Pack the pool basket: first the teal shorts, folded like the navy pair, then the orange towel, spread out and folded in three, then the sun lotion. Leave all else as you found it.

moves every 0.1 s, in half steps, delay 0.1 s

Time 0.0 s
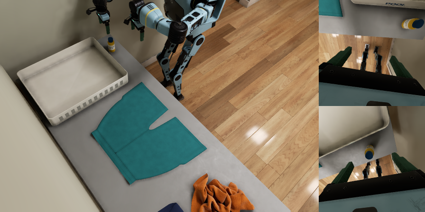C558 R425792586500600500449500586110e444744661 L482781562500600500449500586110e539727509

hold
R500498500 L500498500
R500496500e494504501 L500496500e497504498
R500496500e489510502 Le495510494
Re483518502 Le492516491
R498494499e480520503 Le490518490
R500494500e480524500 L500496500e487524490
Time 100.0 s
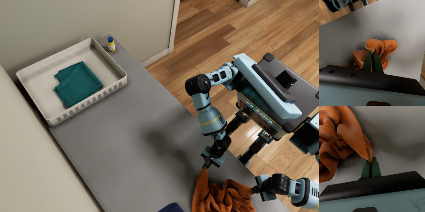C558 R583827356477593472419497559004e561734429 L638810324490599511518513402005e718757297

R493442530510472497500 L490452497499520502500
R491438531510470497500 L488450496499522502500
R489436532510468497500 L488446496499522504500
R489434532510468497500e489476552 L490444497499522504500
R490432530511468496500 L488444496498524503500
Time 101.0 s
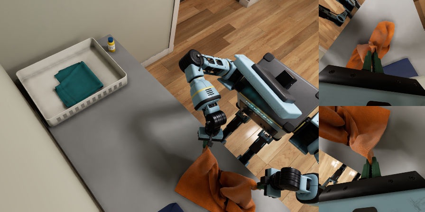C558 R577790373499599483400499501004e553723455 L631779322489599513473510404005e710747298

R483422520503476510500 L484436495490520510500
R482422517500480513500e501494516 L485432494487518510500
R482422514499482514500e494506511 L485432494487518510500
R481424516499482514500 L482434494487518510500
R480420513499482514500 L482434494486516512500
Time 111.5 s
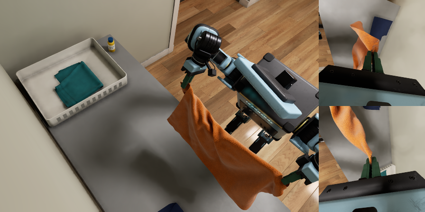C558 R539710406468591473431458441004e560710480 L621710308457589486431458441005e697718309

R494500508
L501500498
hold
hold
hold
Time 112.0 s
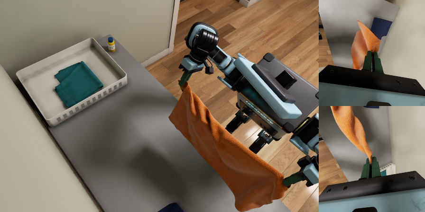C558 R537710408468591473431458441004e560710482 L622710307457589486431458441005e698719309

hold
hold
hold
hold
hold
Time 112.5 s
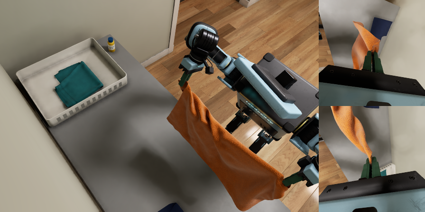C558 R537710408468591473431458441004e560710482 L622710307457589486431458441005e698719309

hold
hold
hold
hold
hold
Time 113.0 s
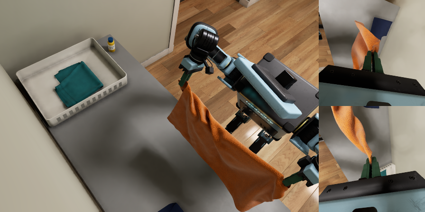C558 R537710408468591473431458441004e560710482 L622710307457589486431458441005e698719309

hold
hold
hold
hold
B500497500
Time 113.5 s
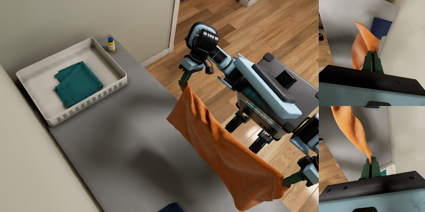C558 R537710408468591473431458441004e560710482 L622710307457589486431458441005e698719309

B501494500
R498500503 B501490500
B501487500
B501483500
B502480500
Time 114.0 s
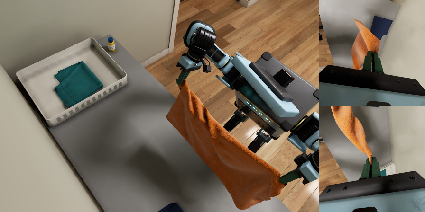C558 R534710410468591473431458441004e557710484 L619710309457589486431458441005e695719312

B502478500
B503475500
B503472500
B503470500
B503468500
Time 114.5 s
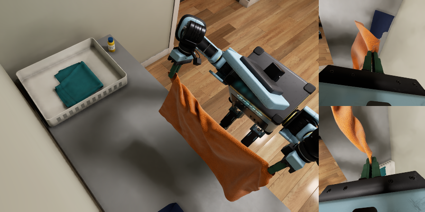C558 R525710419468591473431458441004e548710493 L610710318457589486431458441005e685719321

B503466500
B503464500
B503463500
B503462500
B504462499
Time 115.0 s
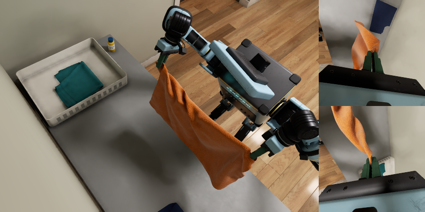C558 R511710433468591473431458441004e534710507 L597710332457589486431458441005e672719334

B504462499
B504462500
B503462500
B503462500
B503464500
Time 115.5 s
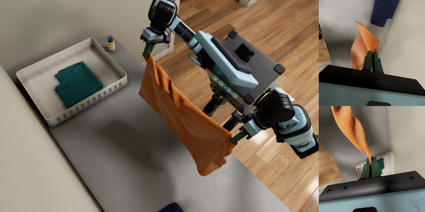C558 R496710448468591473431458442004e519710522 L581710347457589486431458442005e657719349

B504465500
B504467500
B503469500
B502471500
B502473500
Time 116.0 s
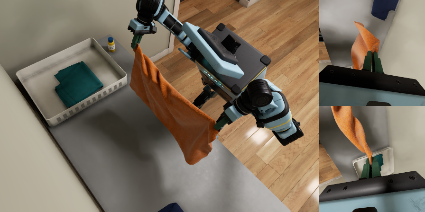C558 R482710461468591473431458442004e506710535 L567710360457589486431458442005e643719362

B502476500
B502479500
B502482500
B502485500
B501488500
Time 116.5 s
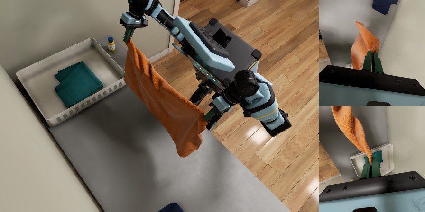C558 R473710470468591473431458442004e497710544 L558710369457589486431458442005e634719371

B501492500
B500496500
hold
hold
hold
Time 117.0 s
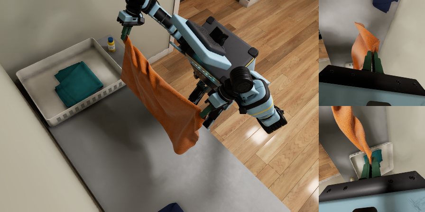C558 R471710473468591473431458442004e494710547 L556710372457589486431458442005e631719374

hold
hold
hold
hold
hold
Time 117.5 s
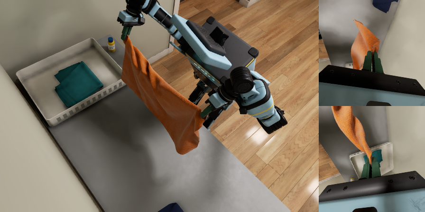C558 R471710473468591473431458442004e494710547 L556710372457589486431458442005e631719374

hold
hold
hold
hold
hold
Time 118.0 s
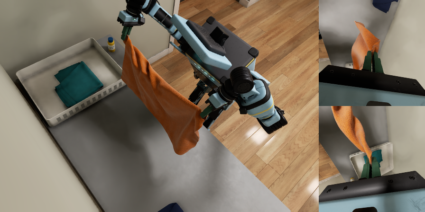C558 R471710473468591473431458442004e494710547 L556710372457589486431458442005e631719374

hold
hold
hold
hold
hold
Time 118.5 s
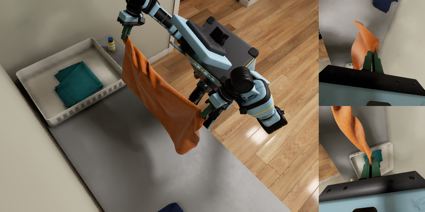C558 R471710473468591473431458442004e494710547 L556710372457589486431458442005e631719374

hold
hold
hold
hold
hold
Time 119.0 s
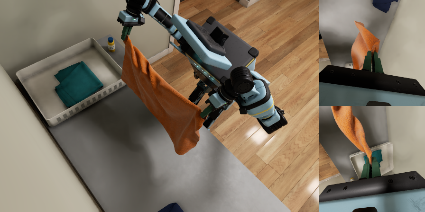C558 R471710473468591473431458442004e494710547 L556710372457589486431458442005e631719374

hold
hold
hold
hold
hold
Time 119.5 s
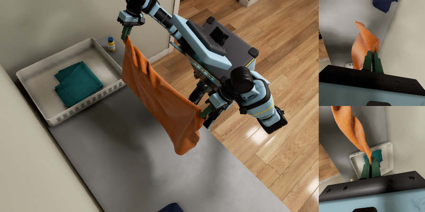C558 R471710473468591473431458442004e494710547 L556710372457589486431458442005e631719374

hold
hold
hold
hold
hold
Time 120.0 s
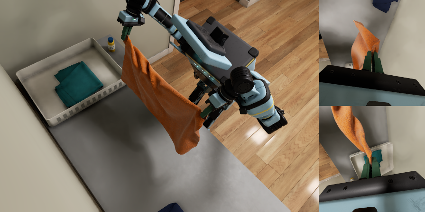C558 R471710473468591473431458442004e494710547 L556710372457589486431458442005e631719374

hold
hold
hold
hold
hold
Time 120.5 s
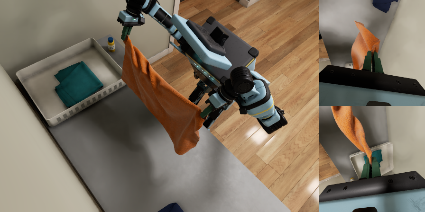C558 R471710473468591473431458442004e494710547 L556710372457589486431458442005e631719374

hold
hold
hold
R489502492499500502500 L490502490498500503500
R476504482496500505500 L478504479496500505500
R468508476495500506500 L472506471495500504500
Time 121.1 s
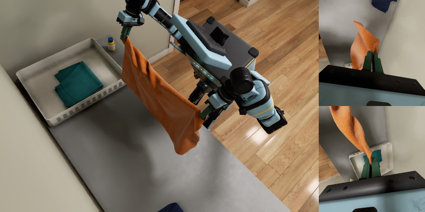C558 R469710472467590472431457442004e494710546 L555710370456589486431456442005e631719374

R463508472495500506500 L469506469494500505500
R460506470495500506500 L465508466492500507500
R460506467494500508500 L463508462491500508500
R457508465493500510500 L461508458491500508500
R452510464493500510500e496506482 L460508457491500508500
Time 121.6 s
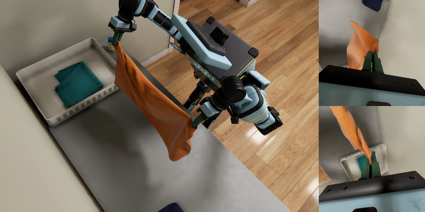C558 R459712464462586468434450444004e492712542 L545713361452585480434450445005e627720373

R451508463493500510500e494508478 L458508456491500508500
R451508463493500510500e487518470 L457510455493498510500
R449510461491500508500 L455508453493498510500
R449510461493500510500 L455510453491500508500
R451508463493500510500 L457508457490500510500
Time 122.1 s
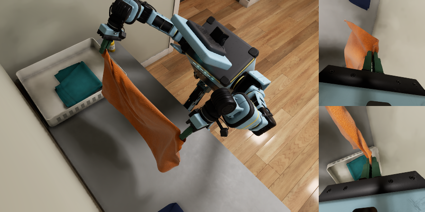C558 R445715453455581462438441448004e490716534 L533715349446580475438441448004e621723373

R454508465493500510500 L460508457490498510500
R455508466493500510500 L461508458491498508500
R457506467493500510500 L462506461492500507500
R460506470494500508500 L464508465492500507500
R465506473492500507500 L470506467492498507500
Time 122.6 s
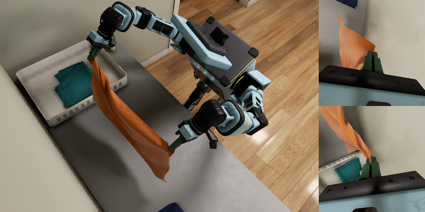C558 R434717444449575457443434451004e489719526 L523717338441574469443434452004e614724375

R468506476495500506500 L475504471494500505500
R474504481496500505500 L478502476496500505500
R487502488 L487502488
L495500496498500503500
R500498500499500502500
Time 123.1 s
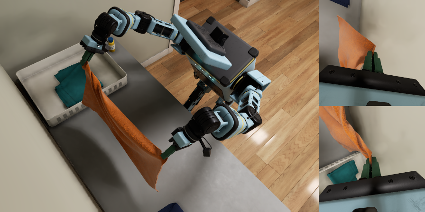C558 R426719438447571455446430454004e489721519 L517719331438570466446430454004e608725377

hold
hold
hold
hold
R502498501
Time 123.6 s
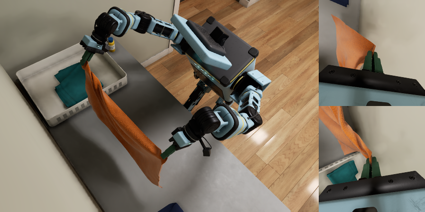C558 R426719438446571454446429454004e489721520 L517718331437570466446429455004e608725376

hold
hold
hold
hold
hold
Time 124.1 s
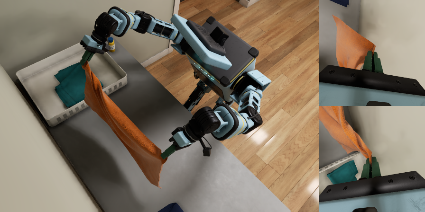C558 R426719438446571454446429454004e489721520 L517718331437570466446429455004e608725376

hold
hold
hold
hold
hold
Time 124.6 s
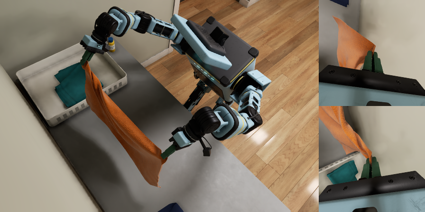C558 R426719438446571454446429454004e489721520 L517718331437570466446429455004e608725376

hold
hold
hold
hold
hold
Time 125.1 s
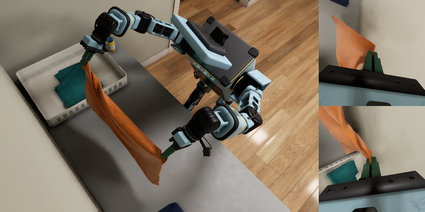C558 R426719438446571454446429454004e489721520 L517718331437570466446429455004e608725376

hold
hold
hold
hold
hold
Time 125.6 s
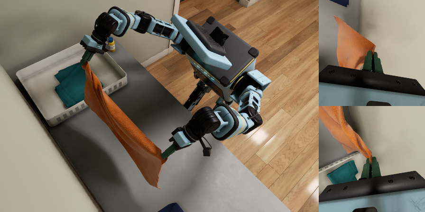C558 R426719438446571454446429454004e489721520 L517718331437570466446429455004e608725376

hold
hold
hold
hold
hold
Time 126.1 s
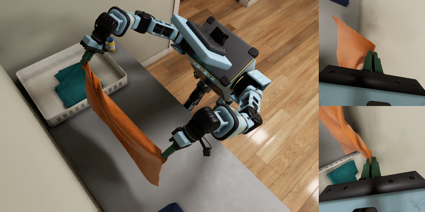C558 R426719438446571454446429454004e489721520 L517718331437570466446429455004e608725376

hold
hold
hold
hold
hold
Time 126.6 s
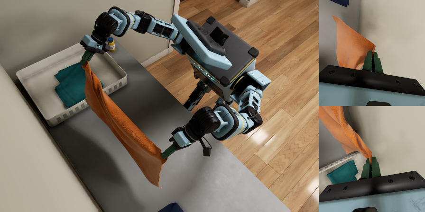C558 R426719438446571454446429454004e489721520 L517718331437570466446429455004e608725376

hold
hold
hold
hold
hold
hold
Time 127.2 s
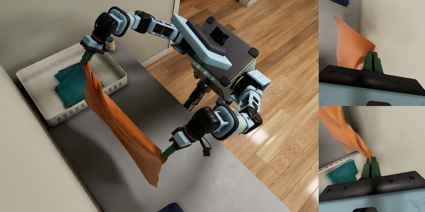C558 R426719438446571454446429454004e489721520 L517718331437570466446429455004e608725376

hold
hold
hold
hold
hold
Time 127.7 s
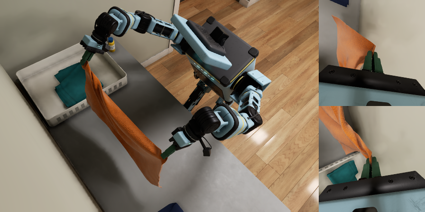C558 R426719438446571454446429454004e489721520 L517718331437570466446429455004e608725376

hold
hold
hold
hold
hold
hold
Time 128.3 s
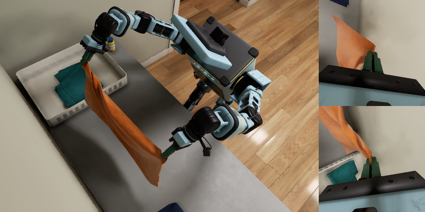C558 R426719438446571454446429454004e489721520 L517718331437570466446429455004e608725376

hold
hold
hold
R498516499 L498516499500498500500
R500532497501500498500e492510514 L498534499501498498500
R497542498e488512516 L497542498501500498500
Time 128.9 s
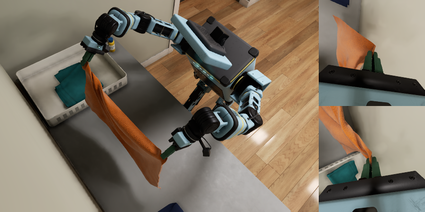C558 R426721438446571454446429454004e488721520 L516721331438570465446429454004e609726376

R498542499501500498500 L498542499501502498500
R501546498501500498500 L499544502501500498500
R500548500501500498500 L499548502501500498500
R500548500502500497500 L500548500501500498500
R503552502 L503550502502500497500
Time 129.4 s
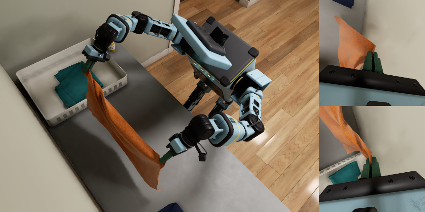C558 R426733438447573456445431453004e485726525 L516733331439572467445431453004e612733371

R509552504504500495500 L510552507502500497500
R513554512504500495500e487516523 L516554512502500497500
R520554517504500495500e489514534 L522554517502500497500
R526556522505500494500 L527556523502500497500
R529558525505500494500 L529554525502500497500
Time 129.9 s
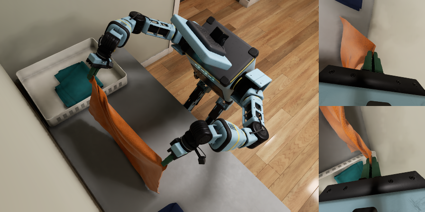C558 R430748441450576458442435451004e481732531 L520748335441574468443434452004e619741366

R529560525505500494500 L529558525504500495500e540520487
R531558526505500494500 L531556526504500495500
R532558527506500492500 L534556528504502495500
R534558528506500492500 L535556529505502494500
R535558529507500490500e497512530 L537558531506500495500
